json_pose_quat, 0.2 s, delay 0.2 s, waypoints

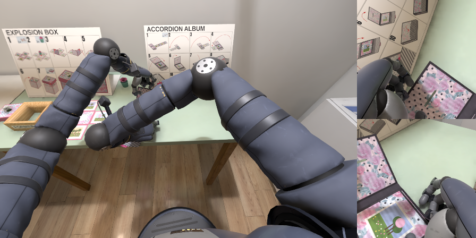R 489 70 5, 54 9 -83, 14 -99 -1, 32, tips 16 13 109, 17 76 107, 6 44 74, -10 40 66, -22 39 59. L 630 50 79, -4 6 -100, -63 77 7, 27, tips 16 -17 107, 16 -75 106, 6 -44 74, -10 -40 67, -22 -39 60. Head -10 50. Camera 124 -13 469, 64 -11 -76, -17 -99 0
{"right": {"position": [0.489, 0.070, 0.005], "rotation": [0.026, -0.955, -0.067, -0.287], "gripper": 0.032, "thumb": [0.016, 0.013, 0.109], "index": [0.017, 0.076, 0.107], "middle": [0.006, 0.044, 0.074], "ring": [-0.010, 0.040, 0.066], "little": [-0.022, 0.039, 0.059]}, "left": {"position": [0.630, 0.050, 0.079], "rotation": [0.010, 0.337, -0.941, -0.036], "gripper": 0.027, "thumb": [0.016, -0.017, 0.107], "index": [0.016, -0.075, 0.106], "middle": [0.006, -0.044, 0.074], "ring": [-0.010, -0.040, 0.067], "little": [-0.022, -0.039, 0.060]}, "head": [-0.169, 0.870]}

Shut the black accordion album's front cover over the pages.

{"right": {"position": [0.490, 0.068, -0.002], "rotation": [0.020, -0.956, -0.068, -0.283], "gripper": 0.031, "thumb": [0.010, 0.014, 0.110], "ring": [-0.010, 0.041, 0.065], "little": [-0.021, 0.039, 0.059]}, "left": {"position": [0.607, 0.061, 0.092], "rotation": [0.007, 0.366, -0.930, -0.024], "gripper": 0.026, "index": [0.017, -0.073, 0.107], "middle": [0.006, -0.043, 0.074], "ring": [-0.010, -0.040, 0.066], "little": [-0.021, -0.039, 0.060]}}
